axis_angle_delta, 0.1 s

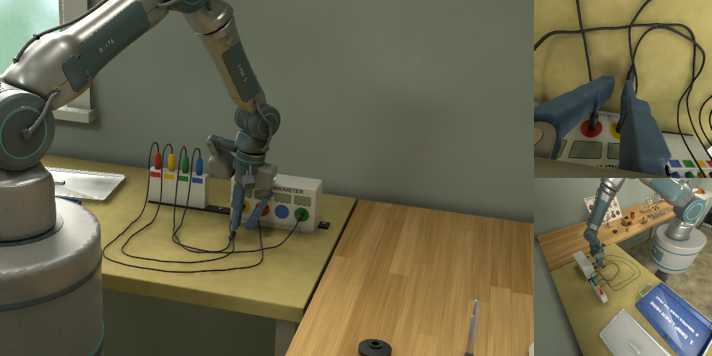R 605 -36 893, -4 12 -99, -38 92 12, 15. Base. Camera -741 -1085 1636, 76 55 -35, 60 -80 4

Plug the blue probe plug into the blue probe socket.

position: -1.0 0.1 -0.2; rotation: 0.81 0.41 0.43 7.0; gripper: 1.5
